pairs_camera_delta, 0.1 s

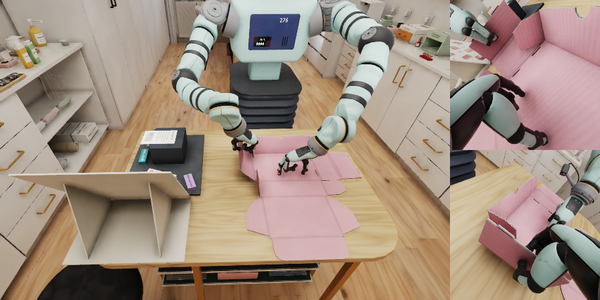R 54 5 758, -22 61 76, 98 15 16, 0, tips 14 30 90, 17 41 87, 5 39 56. L 222 74 776, 0 77 64, 100 -4 5, 45, tips 11 -1 103, 13 -80 104, 5 -37 62. Base. Camera 565, 0 -77 -64

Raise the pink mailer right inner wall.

R: position x=+22 y=-12 z=-11 rotation rx=+0.0 ry=-0.6 rz=+0.7 thumb thumb_x=+3 thumb_y=+17 thumb_z=-9 index index_x=+2 index_y=-9 index_z=-5 middle middle_x=+0 middle_y=+0 middle_z=-1 | L: position x=+2 y=+8 z=+9 rotation rx=+0.3 ry=+0.0 rz=+0.1 grip=-15 thumb thumb_x=+1 thumb_y=-10 thumb_z=+0 index index_x=+1 index_y=+13 index_z=+2 middle middle_x=+0 middle_y=+0 middle_z=+1 | base forward=+0 left=+0 turn_left=+0.0
